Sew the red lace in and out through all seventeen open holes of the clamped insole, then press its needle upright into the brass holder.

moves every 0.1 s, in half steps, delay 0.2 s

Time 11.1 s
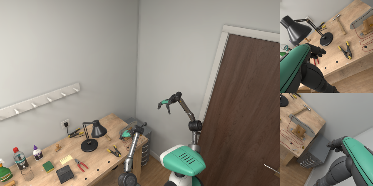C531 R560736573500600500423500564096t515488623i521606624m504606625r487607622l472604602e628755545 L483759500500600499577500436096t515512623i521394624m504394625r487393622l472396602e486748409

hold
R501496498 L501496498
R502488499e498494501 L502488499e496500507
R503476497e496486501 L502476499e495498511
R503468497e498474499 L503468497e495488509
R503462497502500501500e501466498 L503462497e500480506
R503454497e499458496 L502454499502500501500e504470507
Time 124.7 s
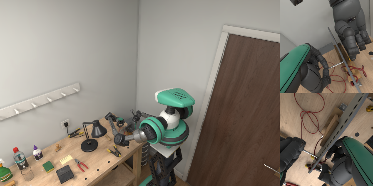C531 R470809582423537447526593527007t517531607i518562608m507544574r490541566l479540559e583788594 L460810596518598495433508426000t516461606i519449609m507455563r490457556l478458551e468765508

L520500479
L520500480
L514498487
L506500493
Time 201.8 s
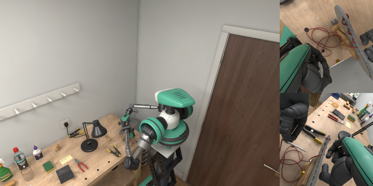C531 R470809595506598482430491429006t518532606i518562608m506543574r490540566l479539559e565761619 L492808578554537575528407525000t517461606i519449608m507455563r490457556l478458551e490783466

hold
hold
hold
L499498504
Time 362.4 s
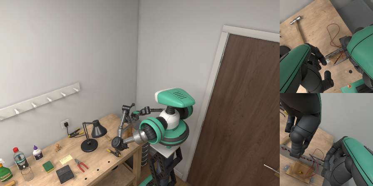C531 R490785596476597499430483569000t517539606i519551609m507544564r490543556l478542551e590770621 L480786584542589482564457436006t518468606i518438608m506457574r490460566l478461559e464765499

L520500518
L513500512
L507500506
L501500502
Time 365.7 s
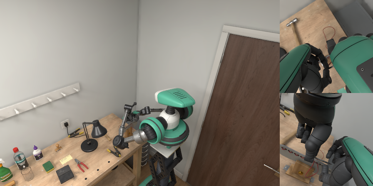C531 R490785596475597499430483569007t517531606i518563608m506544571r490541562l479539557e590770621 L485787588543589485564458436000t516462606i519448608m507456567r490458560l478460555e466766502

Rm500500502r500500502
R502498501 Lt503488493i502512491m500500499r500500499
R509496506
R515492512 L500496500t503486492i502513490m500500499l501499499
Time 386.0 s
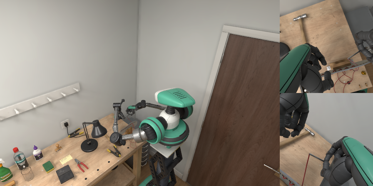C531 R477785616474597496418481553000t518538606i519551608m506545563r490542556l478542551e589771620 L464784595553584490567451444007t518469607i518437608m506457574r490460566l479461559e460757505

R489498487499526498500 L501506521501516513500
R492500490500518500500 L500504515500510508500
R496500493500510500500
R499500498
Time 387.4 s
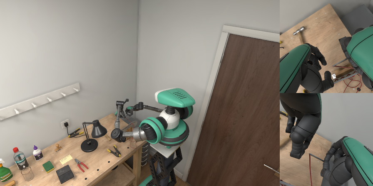C531 R474785613475597500430482569000t518538606i519551608m506545563r490542556l478542551e582773616 L465786602542589483564457436007t518469607i518437608m506457574r490460566l479461559e462755512

L520498518
L513498512
hold
hold
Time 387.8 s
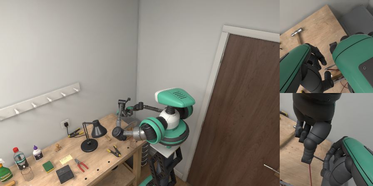C531 R474785614475597500430482569000t518538606i519551608m506545563r490542556l478542551e582773616 L469786605541589482564457436007t518469607i518437608m506457574r490460566l479461559e463755515

hold
Lt500495500i501505500
hold
Li501505500
Li500505500
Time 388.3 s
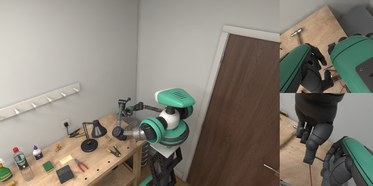C531 R474785613475597500430482569000t518538606i519551608m506545563r490542556l478542551e582773616 L469785605541589482564457436003t518466607i518440608m506457574r490460566l479461559e463755516

Lt500499500i500505500
Lt500499500i500505500
Lt500497500i501504500
hold
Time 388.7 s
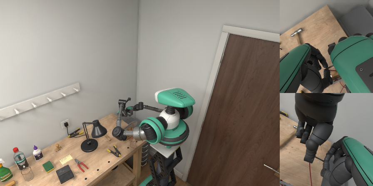C531 R474785613475597500430482569000t518538606i519551608m506545563r490542556l478542551e582773616 L469785605541589482564457436000t518463607i519446608m506457574r490460566l479461559e463755515

Lt500496499i500500499
Lt500497497i500505497m500500499r500500499l500500499
Lm500500498r500500498
Lm500500497l500500498
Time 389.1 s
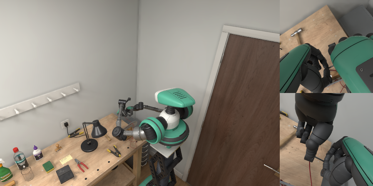C531 R474785613475597500430482569000t518538606i519551608m506545563r490542556l478542551e582773616 L469785605541589482564457436000t518461606i519447608m506457574r490460566l479461559e463755515

Lt500497499r500500498
Rt501508495i501492495 Lt501495498i501505497m500499498r500499498l500500498
Rt501500500i500499500 Lr500499498
Rt500499500i499501500
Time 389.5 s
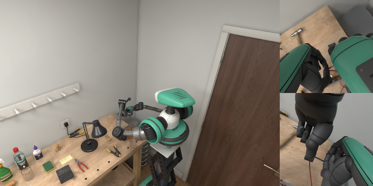C531 R474785613475597500430482569000t518538606i520551608m506545563r490542556l478542551e582773616 L469785605541589482564457436000t518462606i519448608m506457571r490460564l479461557e463755516

Rt500498500i499502500 Lt500493497i501507496m500500498r500500498l500500499
Rt499498500i499502500
Rt500497500i500503500 Lt501492496i502508495l500499499
Rt500492501i499510500m500499504r500500503l500499501
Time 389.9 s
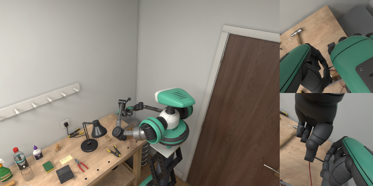C531 R474785614475597500430482569000t518537606i520552608m506545563r490542556l478542551e582773616 L469786605541589482564457436000t518462606i519448608m506456569r490459561l478460556e463755515

Rt500495501i499509500m500498507r500499504l501498505 Lt501491495i502509494m500500499r500499499l501499499
Rt500498500m500498507r501497505l500499504
Rm500500506r500499505l500499502 Lt501490494i502510493m500500498r500499499l500500499
Rm500501505r500500504l500500502
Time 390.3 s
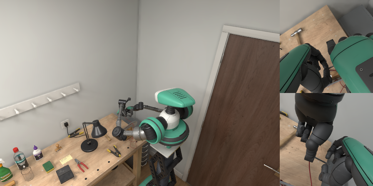C531 R474785613475597500430482569007t518531607i518562608m506543569r490541560l478540555e582773616 L469786605541589482564457436000t518462606i519449608m506456568r490458560l479459555e463755515

Rr500501503 Lt501489493i502511492r500500499l500500499
Rr500500502
Rr500500502l500500502 Lt501487492i502512491m500500499r500500498
R505498503
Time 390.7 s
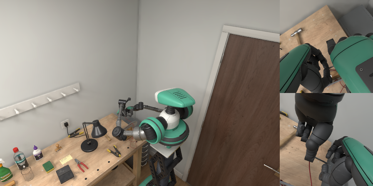C531 R474785613475597500430482569007t518531607i518562608m506544574r490541565l478540557e582773616 L469786605541589482564457436000t518462606i520449608m506456566r490458559l478459554e463755515

R514494510 Lt502486492i503513491m500500498l500500499
R526490519498502499500l501500501e523494515 L499492502502498499500t502486491i503514490l500499499
R535488524496504499500e530492519 L495478503505496497500
R539488523490508499500 L490460506512492493500t502485490i504515489m500499499r499499499l500499499
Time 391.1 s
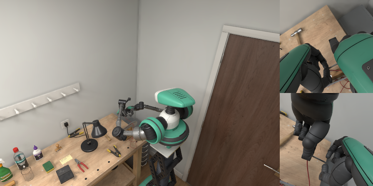C531 R476784615475597500430482569007t518531606i518562608m506544574r490541566l478540558e583773616 L469785605541589482564457436000t518461606i519449608m506456565r490458558l478459553e463755515

R539490515484514500500l500499501 L487440511520488489500e489488489
R536494504478518498500 L488426515525484484500t502484490i504515488r500499499
R534498497472520497500 L488414520528482483500
R530500496469522498500 L492410523528482481500
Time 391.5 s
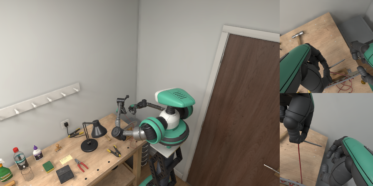C531 R485782619475596491437491577007t518531606i518562608m506544574r490541566l479539560e590773619 L467774608549587497567461437000t518461606i519449608m506455564r490457557l478458552e461753514

R530502496469524498500 L495404526528482481500
R529504493469522498500 L499402527529484479500
R530506489468522497500 L500402525529484479500
R526510486468522497500 L499400520528484481500
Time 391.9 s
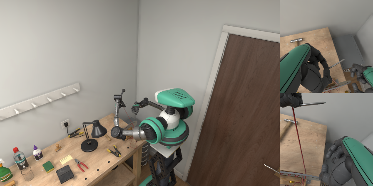C531 R491782617473593474450510586007t518531606i518562608m506544574r490541566l478539560e592776616 L466754614560578521569464438000t518461606i519449608m506455564r490457557l478458552e461751515

R525512486468522497500 L501394519528486481500
R523514483469522498500 L501392519528488481500
R525516484469522498500 L500392516526488480500
R525516484468522495500 L500390515528488483500e496472515
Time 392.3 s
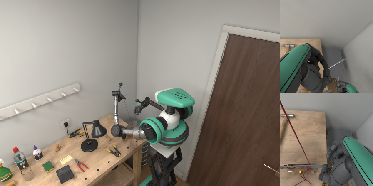C531 R496785613469585458465531588007t518531606i518562608m506544574r490541566l478539560e595779612 L466732619566562541571466438000t518461606i519449608m506455564r490457557l478458552e461748518

R525514484468522495500 L501390513526488486500
R523514483470522496500 L498390508526488488500
R523516483470522496500 L495388505526488488500
R519518482470522496500 L492388500525488490500
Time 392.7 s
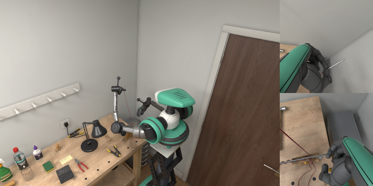C531 R501787609463575445480551584007t518531606i518562608m506544574r490541566l478539560e597783607 L466709623568546557573470438000t518461606i519449608m506455564r490457557l478458552e461742521

R515520481471524494500 L489390495523488492500
R514522479471524494500 L487390488523488492500
R512524478471524494500e511512474 L483390485522486494500
R510524478471524494500e522504489 L482390481522486494500
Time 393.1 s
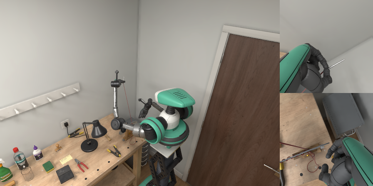C531 R504791606457565438493566574007t518531606i518562608m506544574r490541566l478539560e599786602 L464688623565533568576475439000t518461606i519449608m506455564r490457557l478458552e460736524

R508524479471524494500e520504489 L487388480521488493500
R510524480471524494500e515510475 L489390480521488493500
R508526477470526496500e512516464 L491390481520488495500
R508524477472524497500e513516460 L491390479522488494500
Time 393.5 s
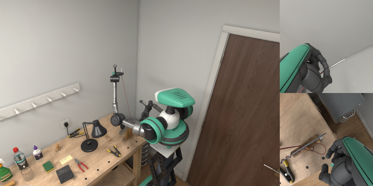C531 R506795601448553434508581558007t518531606i518562608m506544574r490541566l478539560e602788598 L460664619560519578580480443000t518461606i519449608m506455564r490457557l478458552e460727526

R508522477472524497500 L492390477522486494500
R507518481476520496500 L490390477522486494500
R506516485482514497500 L488392476521484493500
R505510491490508499500 L484394475521484491500
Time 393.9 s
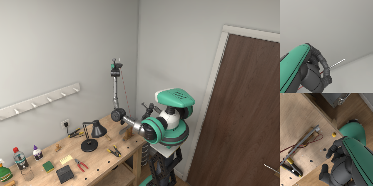C531 R507800597437541434519590538007t518531606i518562608m506544574r490541566l478539560e605791590 L458641615553504585584485448000t518461606i519449608m506455564r490457557l478458552e461716528

R503504497494504498500 L481394472522484489500e508438486
R500500500498502499500 L481394470522484487500e506432477
L482394466522482487500e513432481
L489394466522480489500
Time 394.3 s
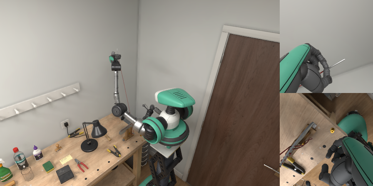C531 R508801595434537435522593531007t518531606i518562608m506544574r490541566l478539560e606792586 L454618610544488589588487455000t518461606i519449608m506455564r490457557l478458552e463703527

L496396468522480494500
L501394467526480495500
L498396462528480497500
L496400460528480497500
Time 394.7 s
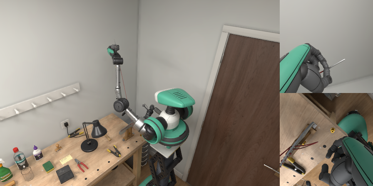C531 R508801595434537435522593531007t518531606i518562608m506544574r490541566l478539560e606792586 L451593602529469591593488466000t518461606i519449608m506455564r490457557l478458552e470686524

L493406457530480498500
L493412459531480500500
L493418463532480503500
L496426468534482505500
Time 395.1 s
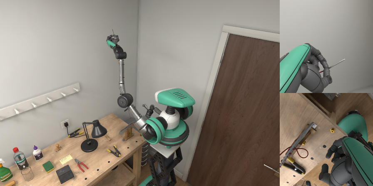C531 R508801595434537435522593531007t518531606i518562608m506544574r490541566l478539560e606792586 L450575595518453586597492476000t518461606i519449608m506455564r490457557l478458552e475678523

L498434470533484507500
R500500500 L498444470531488506500
L500452471529494506500
L499460473525496507500
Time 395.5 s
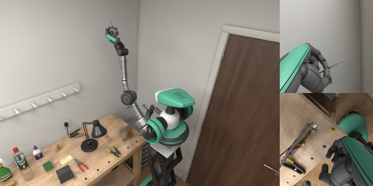C531 R508801595434537435522593531007t518531606i518562608m506544574r490541566l478539560e606792586 L449557587510433573599502488000t518461606i519449608m506455564r490457557l478458552e484669522

L499470479519498505500
L499482487512498503500
L500492494
L501498498502500501500
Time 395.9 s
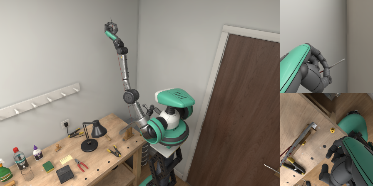C531 R508802595434537435522593531007t518531606i518562608m506544574r490541566l478539560e606792586 L449551582512424564599507490000t518461606i519449608m506455564r490457557l478458552e487667521

hold
hold
hold
hold
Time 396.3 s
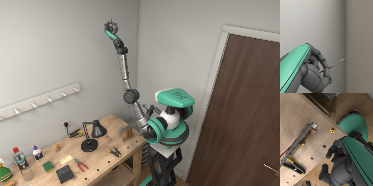C531 R508802595434537435522593531007t518531606i518562608m506544574r490541566l478539560e606792586 L449551582512423563599507490000t518461606i519449608m506455564r490457557l478458552e487667521

hold
hold
L500498500
hold
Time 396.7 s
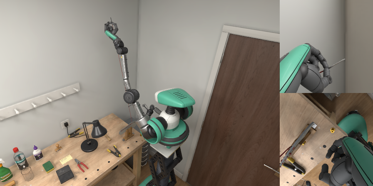C531 R508802595434537435522593531007t518531606i518562608m506544574r490541566l478539560e606792586 L449551581512423563599507490000t518461606i519449608m506455564r490457557l478458552e487667521

hold
hold
hold
hold
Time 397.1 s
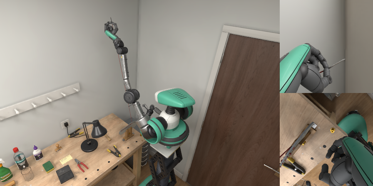C531 R508802595434537435522593531007t518531606i518562608m506544574r490541566l478539560e606792586 L449550582512423563599507490000t518461606i519449608m506455564r490457557l478458552e487666521

hold
hold
hold
hold
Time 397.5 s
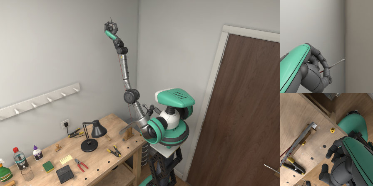C531 R508802595434537435522593531007t518531606i518562608m506544574r490541566l478539560e606792586 L449550582512423563599507490000t518461606i519449608m506455564r490457557l478458552e487666521

hold
Li504516487m500500499r500500499l500500499
hold
hold
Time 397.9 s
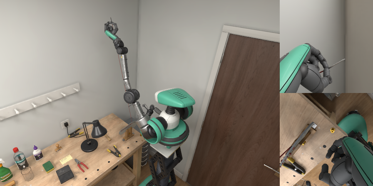C531 R508802595434537435522593531007t518531606i518562608m506544574r490541566l478539560e606792586 L449550582512423563599507490000t518461606i519449608m506455563r490457556l478458551e487666521

hold
hold
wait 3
L501506504496500499500
L500514508492500498500
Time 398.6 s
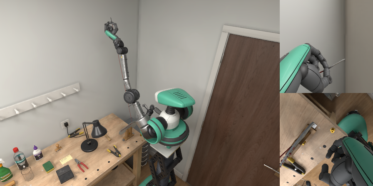C531 R508802595434537435522593531007t518531606i518562608m506544574r490541566l478539560e606792586 L449550582512423563599507490000t518461606i519449608m507455563r490457556l478458551e487666521

L498526516485502494500
L498538524477504492500
L502552532471506492500e469522500
L503560534469510494500t502483489i504516488
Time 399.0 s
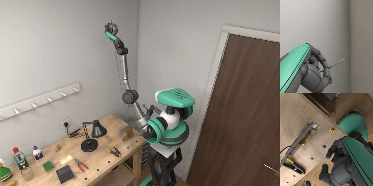C531 R508802595434537435522593531007t518531606i518562608m506544574r490541566l478539560e606792586 L449556585510429570599502488000t518461606i519449608m507455563r490457556l478458551e484669522

L504568532466514495500
L504572532468516495500
L505578535468518497500
L508584539469520498500
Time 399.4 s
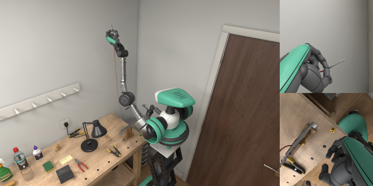C531 R508801595434537435522593531007t518531606i518562608m506544574r490541566l478539560e606792585 L449570592514446583598494480000t518461606i519449608m507455563r490457556l478458551e477676522

L506590541471520500500
L504594540472520503500e465548501
L502596538474520505500e462550494
L501600534476518506500e464556496
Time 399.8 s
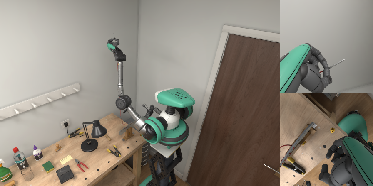C531 R508802595434537435522593531007t518531606i518562608m506544574r490541566l478539560e606792585 L451590601526464590594489469000t518461606i519449608m507455563r490457556l478458551e470685524

L504600530480518511500e466564501
L511600530485518517500e468570502
L514600531488516522500e471576498
L516598531491516525500
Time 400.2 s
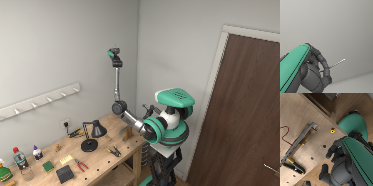C531 R508802595434537435522593531007t518531606i518562608m506544574r490541566l478539560e606792585 L453611608539480590591490459000t518461606i519449608m507455563r490457556l478458551e463699524

L515598529496518530500
L516600525497518532500
L513600522497516532500
L511600522497516532500
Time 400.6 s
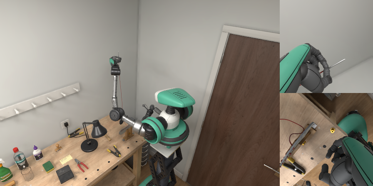C531 R508801595434537435522593531007t518531606i518562608m506544574r490541566l478539560e606792585 L456630613550491586586504450000t518461606i519449608m507455563r490457556l478458551e459711523

L511600520495516532500
L511602520495516532500
L509602519495516532500e497554481
L509602519495516532500
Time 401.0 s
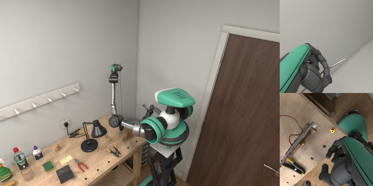C531 R508802595434537435522593531007t518531606i518562608m506544574r490541566l478539560e606792585 L459654617561508579576524439000t518461606i519449608m507455563r490457556l478458551e457730520

L512602518495516532500
L514600516493516533500
L515600514493518533500
L514600510494518531500
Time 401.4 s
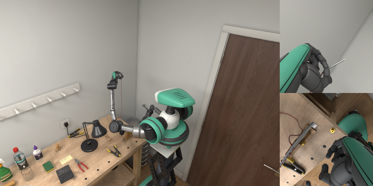C531 R508802595434537435522593531007t518531606i518562608m506544574r490541566l478539560e606792586 L462676621566525571562537430000t518461606i519449608m507455563r490457556l478458551e458740517

L511602505492520531500
L511602499492520531500
L508602494492522529500
L506602491492522529500
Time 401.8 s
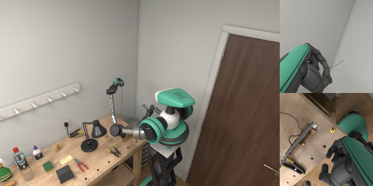C531 R508801595434537435522593531007t518531606i518562608m506544574r490541566l478539560e606792586 L465698622567543560542545421000t518461606i519449608m507455563r490457556l478458551e459747515

L505602489492524529500
L507602489492526531500
L507602489492526529500
L506602491492526529500
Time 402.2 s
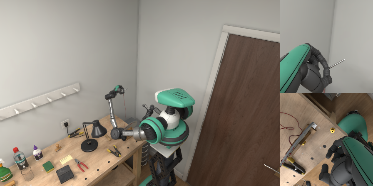C531 R508802595434537435522593531007t518531606i518562608m506544574r490541566l478539560e606792585 L466720619565560546518547413000t518461606i519449608m507455563r490457556l478458551e461753513

L506604491490528528500
L509600490492528529500
L510600492493528527500
R498500501 L509600496493528527500
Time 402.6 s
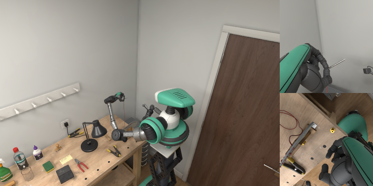C531 R508802595434537435522593531007t518531606i518562608m506544574r490541566l478539560e606792585 L467742616559575530492543410000t518461606i519449608m507455563r490457556l478458551e463756512

R493502502500502500500 L512598501493530527500
R486504505500504500500 L515594506495528528500e505496518
R479508507500508500500 L518590511495528528500
R470510511500512500500 L519590513495528528500
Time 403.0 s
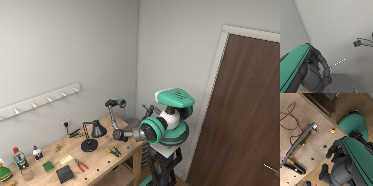C531 R507802596433537435522593530007t518531606i518562608m506544574r490541566l478539560e605792586 L469761616550585517469536412000t518461606i519449608m507455563r490457556l478458551e464757515

R461512512500516500500 L522590516497528528500
R457514515500516500500e478498511 L522590518497526528500
R458514518500514500500e485494525 L522590516497526528500
R464510519502512501500e485494523 L521588516497524528500e515496527
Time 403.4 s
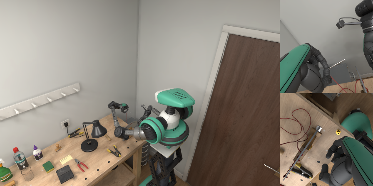C531 R498804598427537442525593528007t518531606i518562608m506544574r490541566l478539560e600792586 L473783619533594504444523421000t518461606i519449608m507455563r490457556l478458551e468757522

R472506517 L519580513500520525500e515498521
R482502512500504500500 L516570509499514520500
R490500508 L514558504499510512500
L508544500500506506500
